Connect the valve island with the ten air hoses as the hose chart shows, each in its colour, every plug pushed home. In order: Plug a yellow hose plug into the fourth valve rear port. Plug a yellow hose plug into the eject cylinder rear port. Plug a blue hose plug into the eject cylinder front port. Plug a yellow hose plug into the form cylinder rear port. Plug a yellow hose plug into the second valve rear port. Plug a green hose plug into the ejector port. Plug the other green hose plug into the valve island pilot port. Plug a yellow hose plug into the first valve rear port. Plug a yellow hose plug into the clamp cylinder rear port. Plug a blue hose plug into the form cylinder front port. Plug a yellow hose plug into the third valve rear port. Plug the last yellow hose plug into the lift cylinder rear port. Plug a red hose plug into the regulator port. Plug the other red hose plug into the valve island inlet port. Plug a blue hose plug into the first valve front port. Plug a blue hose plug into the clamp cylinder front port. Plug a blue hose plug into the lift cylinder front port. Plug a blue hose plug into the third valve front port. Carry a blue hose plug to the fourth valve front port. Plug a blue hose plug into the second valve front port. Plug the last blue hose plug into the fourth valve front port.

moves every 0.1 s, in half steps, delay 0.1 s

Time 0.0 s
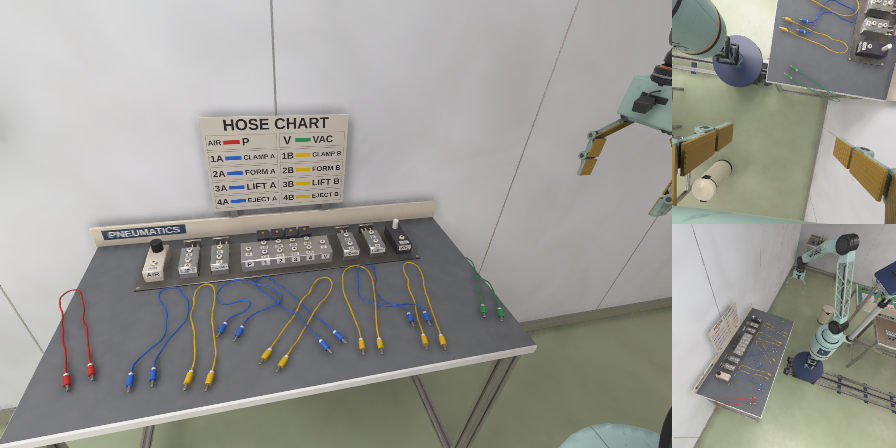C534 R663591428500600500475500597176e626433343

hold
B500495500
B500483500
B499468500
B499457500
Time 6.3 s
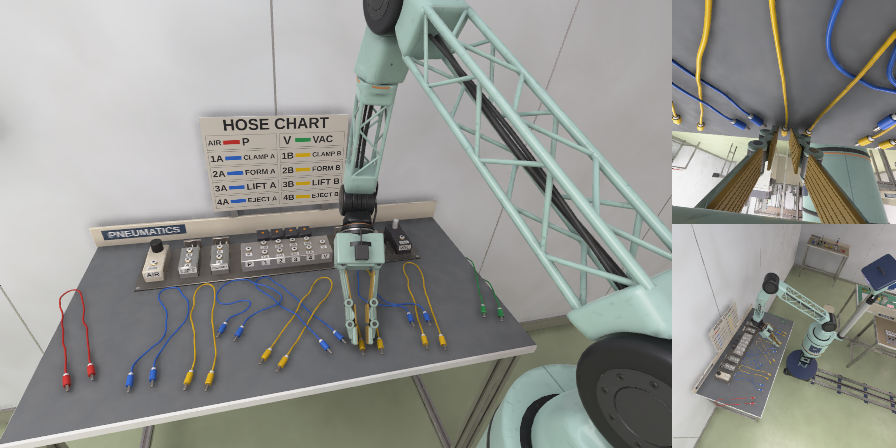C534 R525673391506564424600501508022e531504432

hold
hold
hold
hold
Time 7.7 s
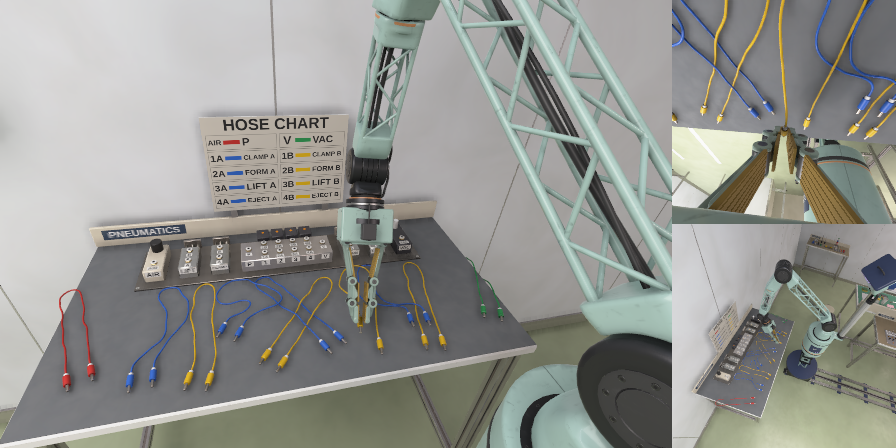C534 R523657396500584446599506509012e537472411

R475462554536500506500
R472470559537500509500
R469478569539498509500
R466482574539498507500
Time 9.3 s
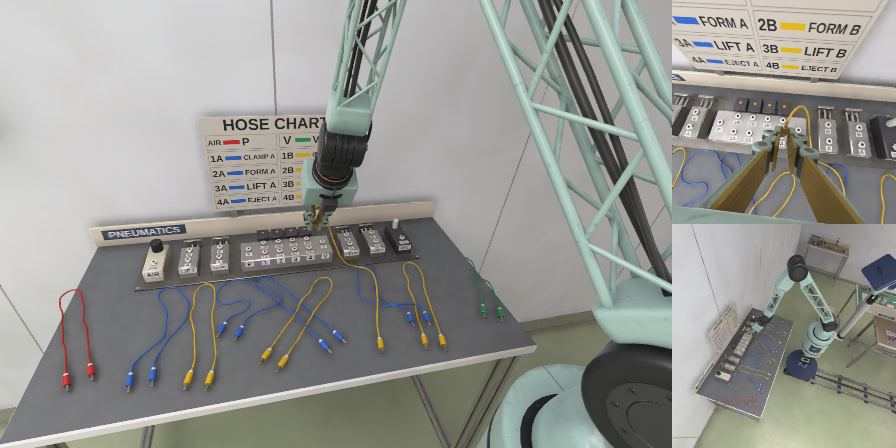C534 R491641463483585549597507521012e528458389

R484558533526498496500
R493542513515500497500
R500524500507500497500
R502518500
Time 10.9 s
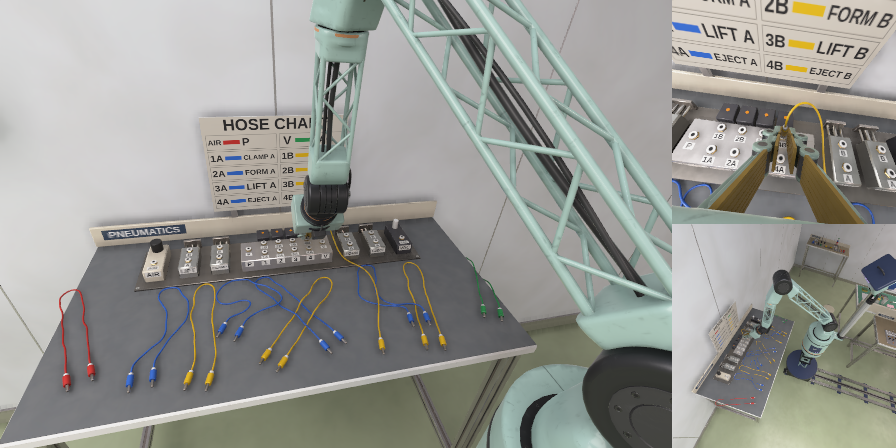C534 R487658471485576564597500523012e512478401

R500518500
R500522500
R500522498
hold
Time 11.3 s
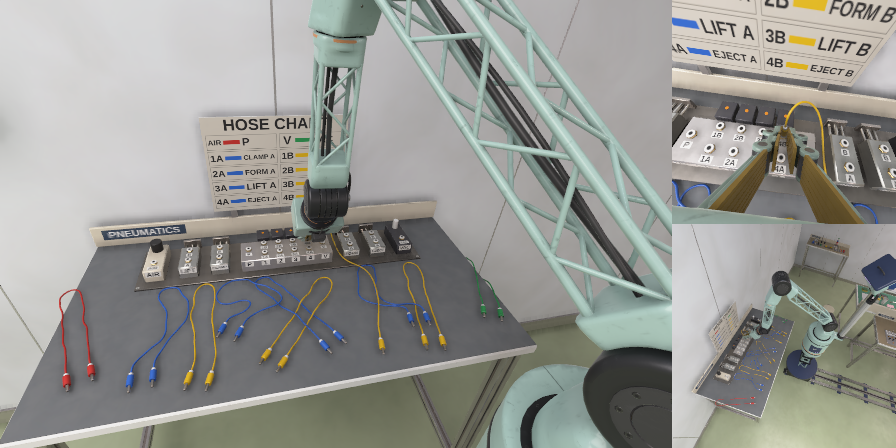C534 R487660471485575564597500523012e511480402

hold
R500506500
R500502500
R500500500498500500500
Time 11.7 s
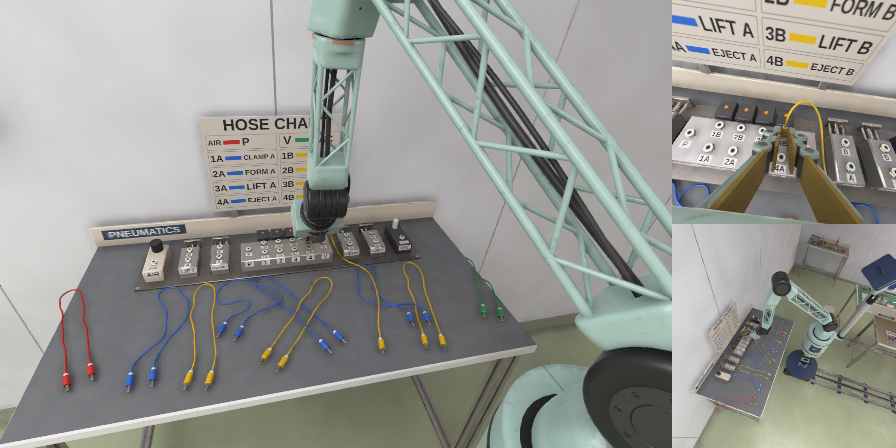C534 R487661471485576564597500523012e511480403

hold
hold
R500500500500500500514
R500500500500500500510
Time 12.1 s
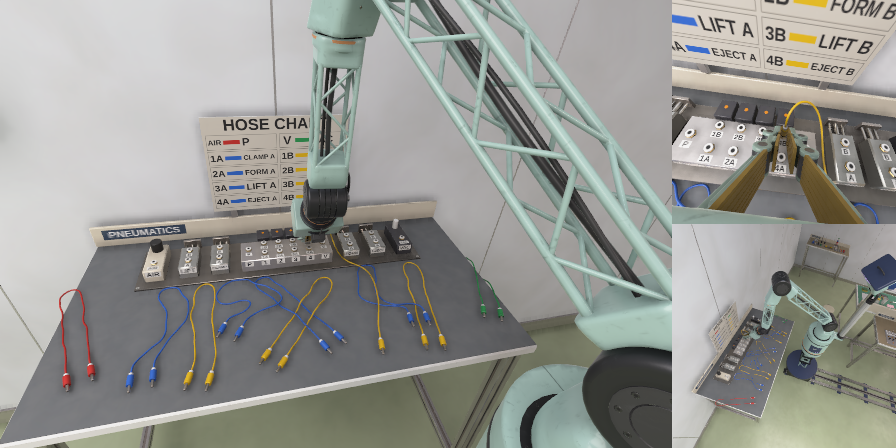C534 R487661471485576564597500523012e511480402

hold
hold
R502490492498500500500
R505474479496500501500
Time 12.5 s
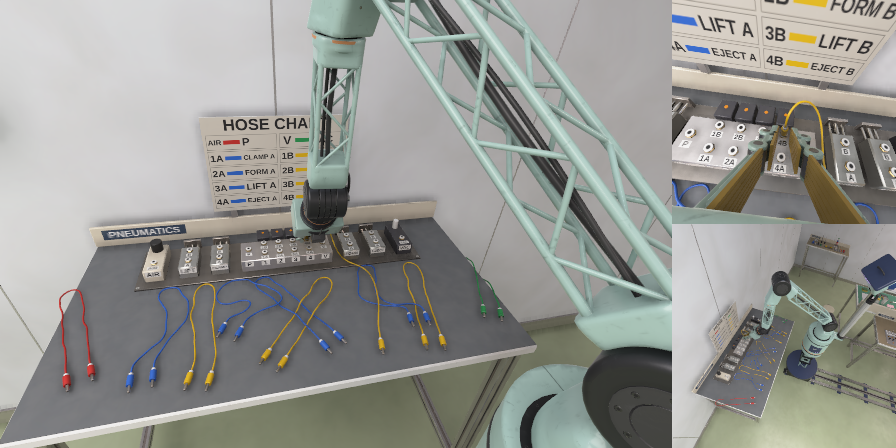C534 R487661471485576564597500523022e511480403

R507452469491498502500
R508430465485498505500
R507412471480500508500
R507402477477500509500
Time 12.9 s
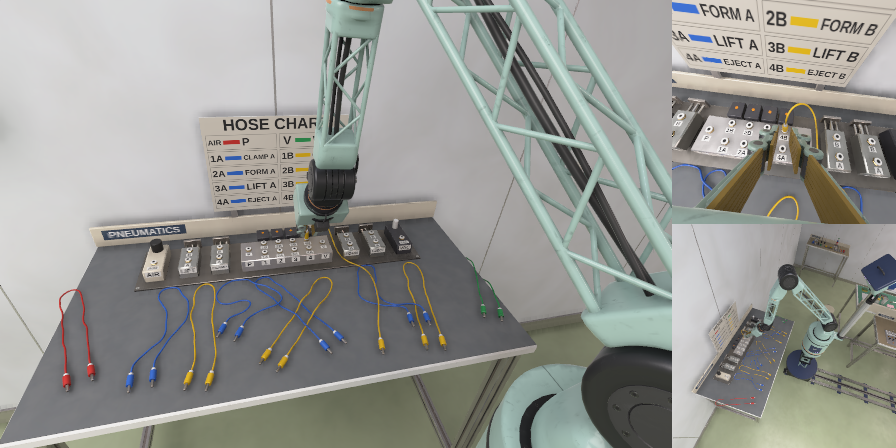C534 R488648465483580558597504523022e518469395

R513412470474498506500
R528434451470498503500
R540466435467498500500
R548502429464498496500
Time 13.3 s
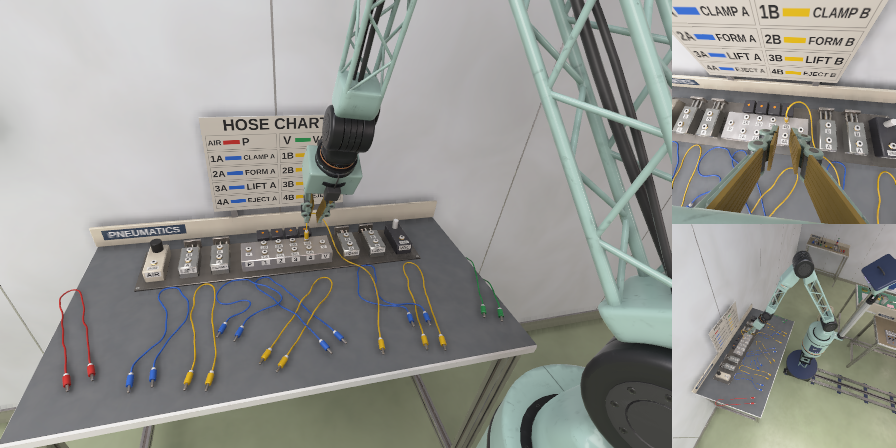C534 R493631456479588542597512522022e535450383

R551524430463500493523
R549532429461500493500
R549532429461500493500
R549532429461500491500
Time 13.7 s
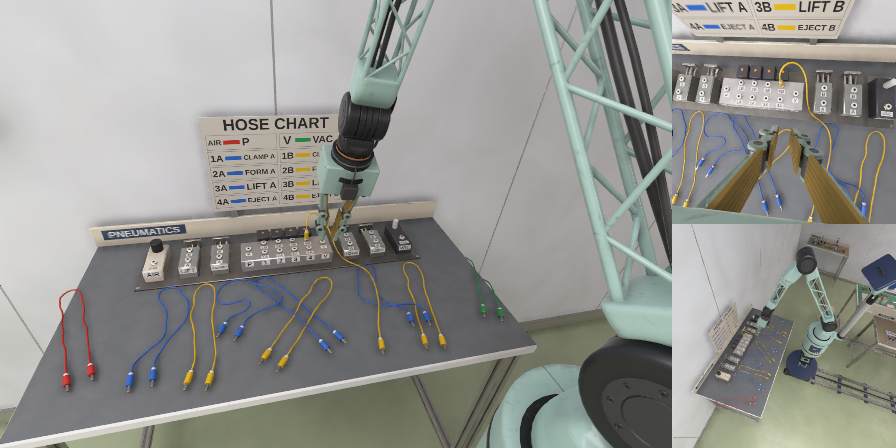C534 R504636440484597519597513519027e542447382

R547530431461500491500
R546528435461500491500
R546528437461500491500
R544528436461500491500
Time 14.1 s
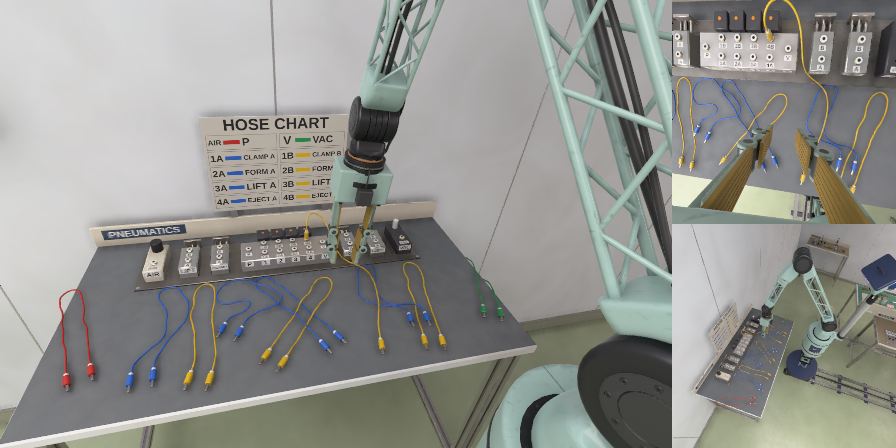C534 R514642426490599493598511516045e545450388

R543528440461500491500
R540526442462500489500
R540526444462500489500
R540524444462500489500
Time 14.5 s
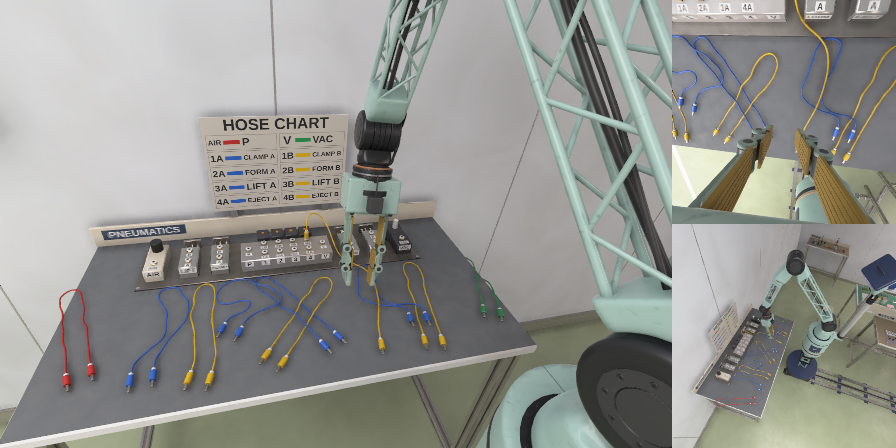C534 R523647413497594467599508513045e545457399

R537526447462500489500
R532532450462500489500
R529540457461500491500
R525548465461498491500
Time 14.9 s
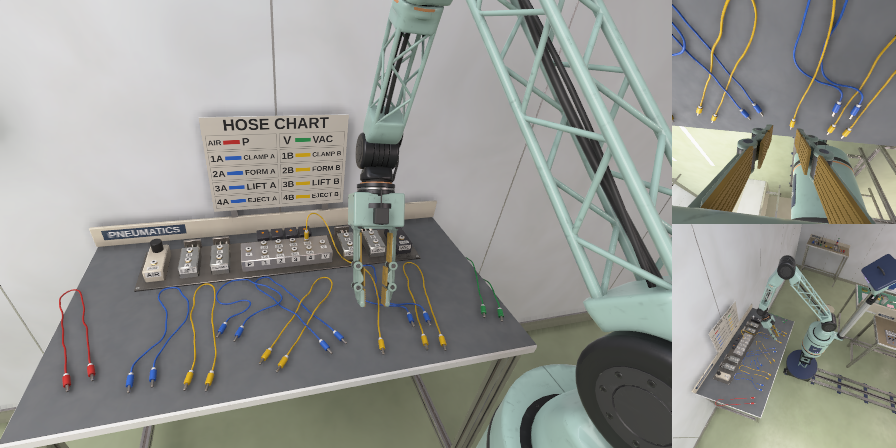C534 R531653401503582443599504511045e544470412

R518548475467498490500
R510542486475498492500
R506530493482498496500
R503522497490498498500
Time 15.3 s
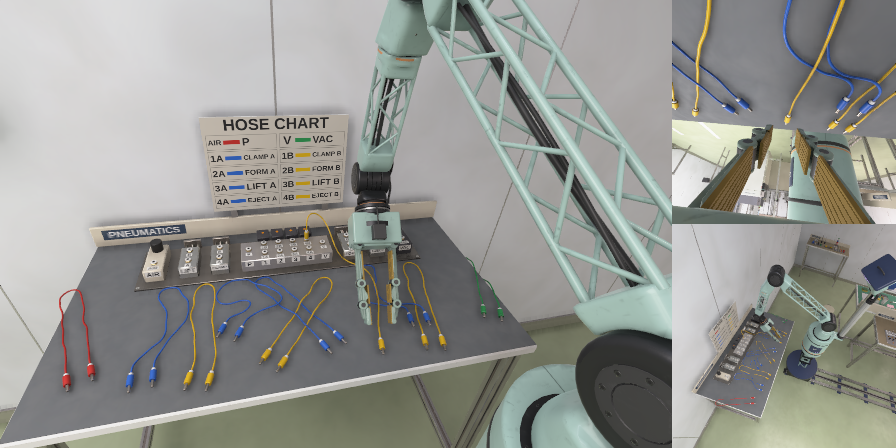C534 R535662397508568427599501512045e540491428

R500512498496500499500
hold
R500502502500500500500
R500500500
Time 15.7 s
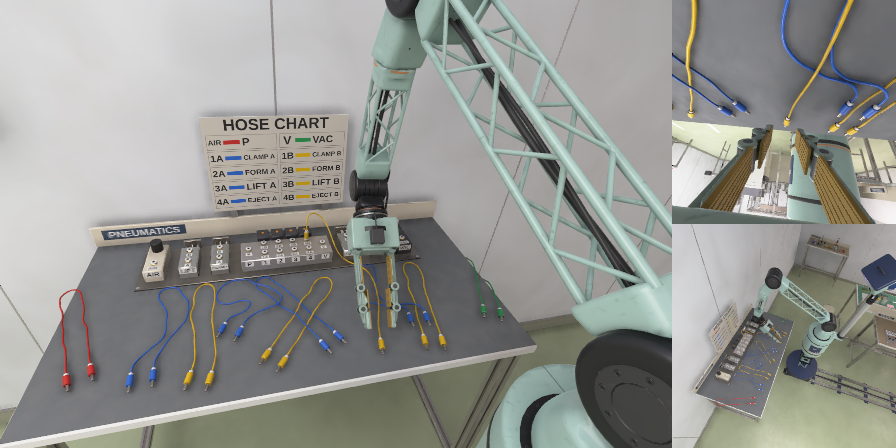C534 R535665397509564424599500512045e539497432

hold
R504506493502502500478
R508522481502506500500
R510530476500508500500
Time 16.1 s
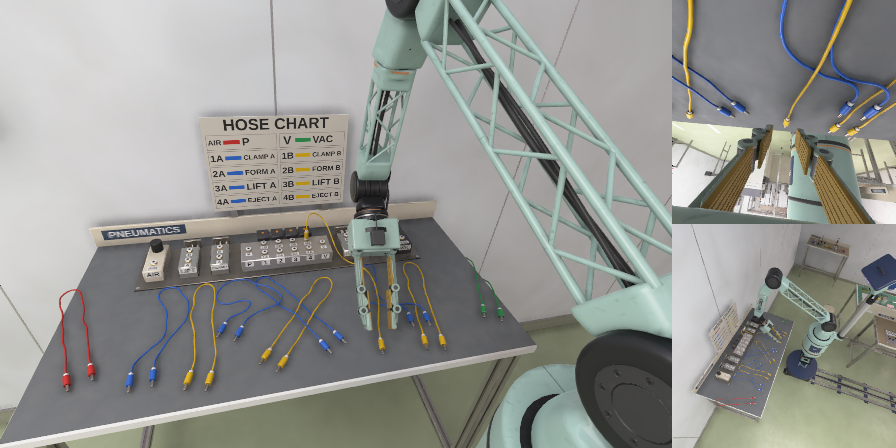C534 R535666396509565424599500511043e539497432

R507532481500508500500
R502526490
R500516498
R500508500
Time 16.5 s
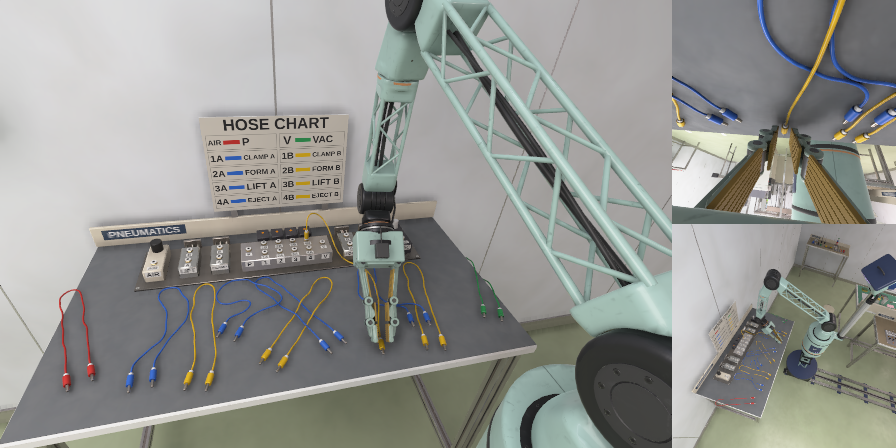C534 R537673392505564424600500507023e540502435

hold
hold
hold
R500500500500500500477
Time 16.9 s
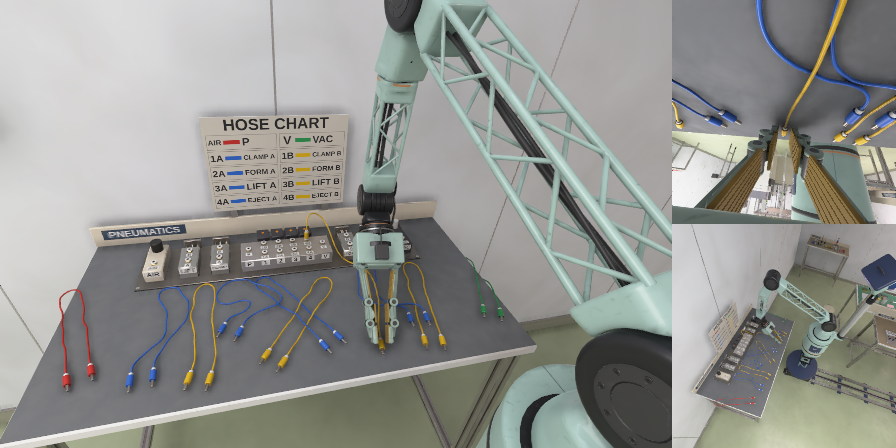C534 R537673392505565424600500507023e540503436

hold
hold
hold
hold
hold
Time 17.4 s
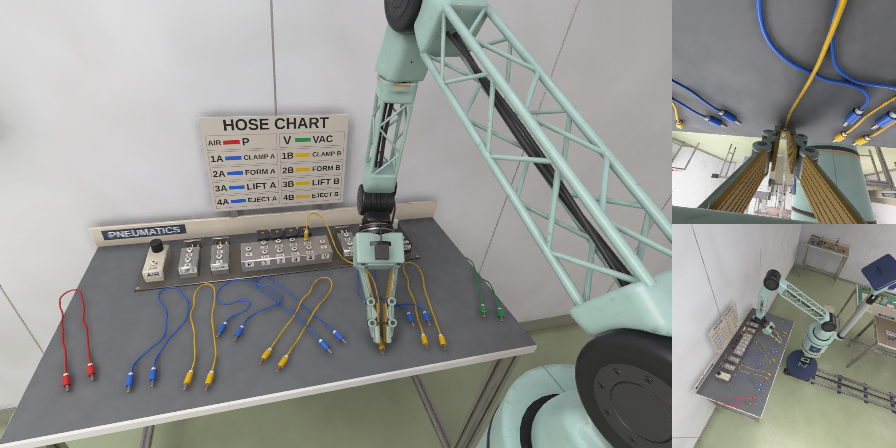C534 R537673392505565424600500507012e540503436

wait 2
R500484500506500501500
R500466502514498501500
R501448504524494504500
R500440508530492505500
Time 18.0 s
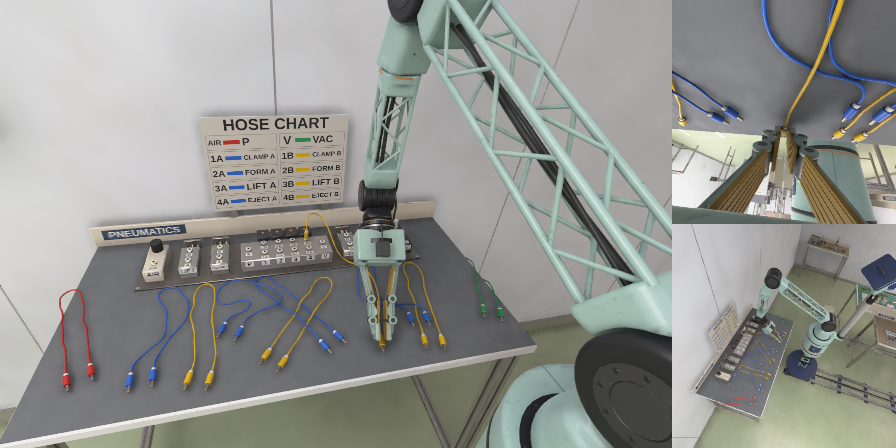C534 R537670392505568427600501507012e541497432

R501436515534494504500
R501438523534494504500
R501442531534494506500
R501448539534496506500
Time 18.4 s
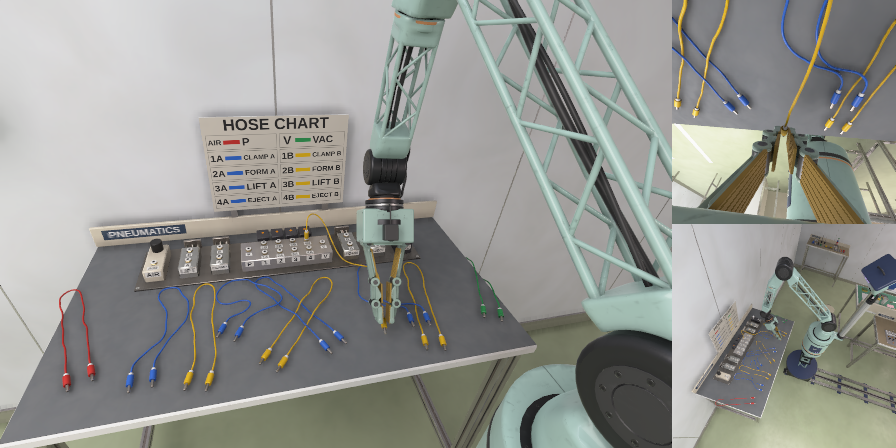C534 R537656395504584446599503512012e545471414

R501454548534496506500
R501460558536498506500
R501468566536498506500
R503476575537498507500
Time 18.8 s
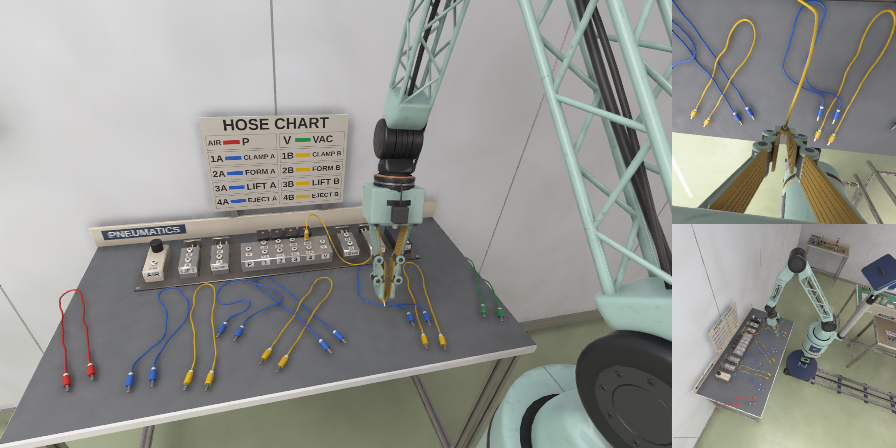C534 R537646406500595470599505516012e552454397

R503484583538500505500
R504486587538500505500
R504486589538500505500
R503488591540500503500
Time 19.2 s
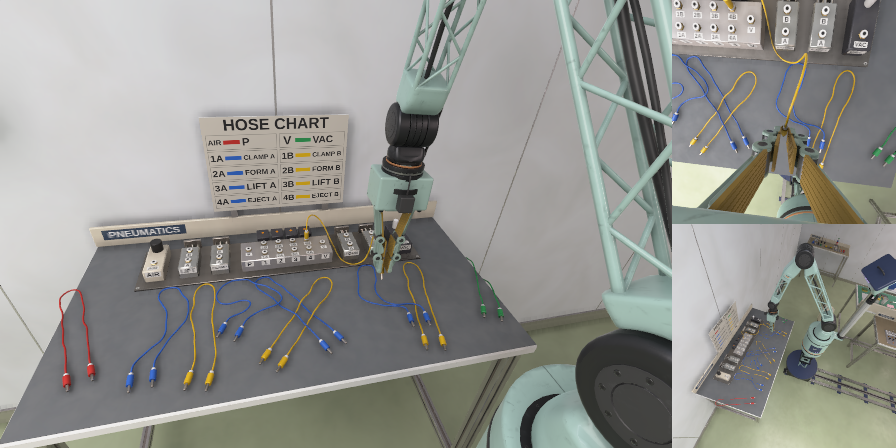C534 R537642424495600495598506518012e557447389

R502488595540500503500
R503488599540500503500
R507488602540500505500
R507488602542500506500
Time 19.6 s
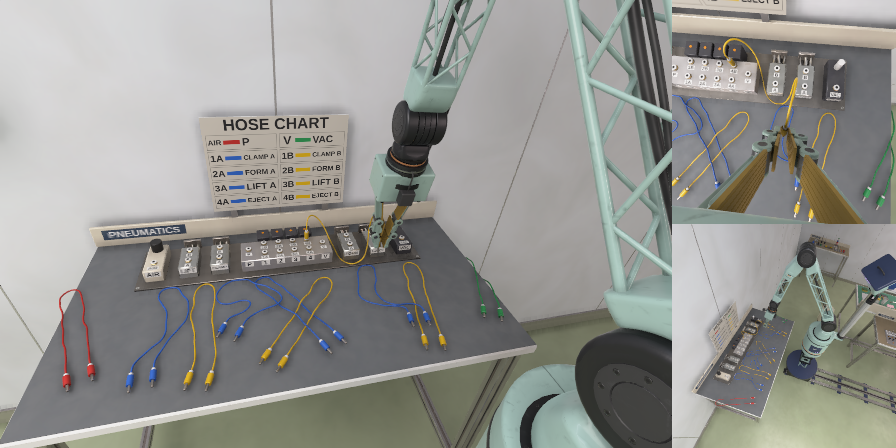C534 R537638444491597522598504519012e559445388

R506492604540500503500
R506500604538500503500
R505520602536500502500
R503540593532500503500
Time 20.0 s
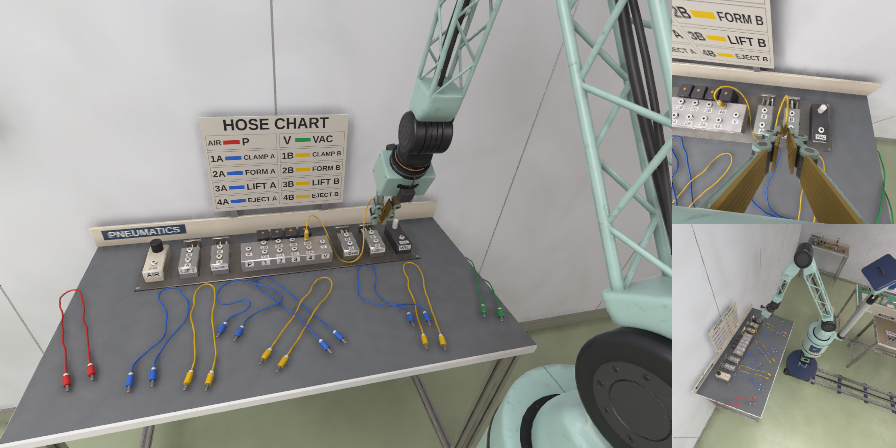C534 R538636467488588547598503521012e560450395

R502560568528500503500
R503572542520498501500
R502562519515498499500
R501542506
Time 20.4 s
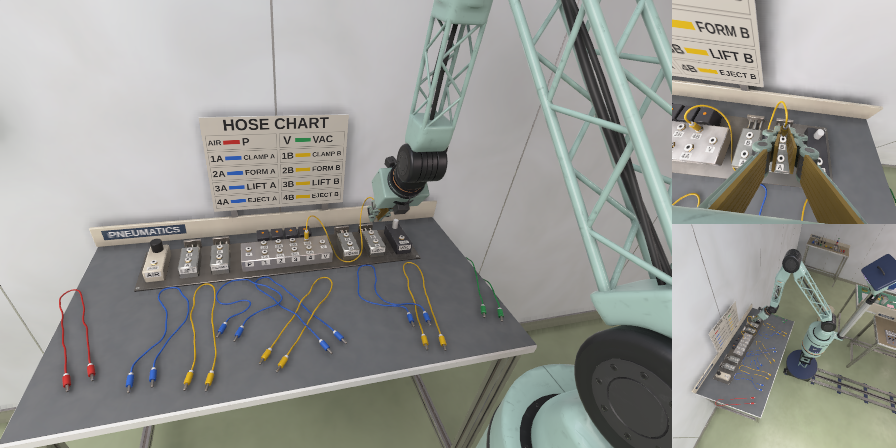C534 R539647483486577562597500522012e557465413

R500524498
R500516498
hold
hold
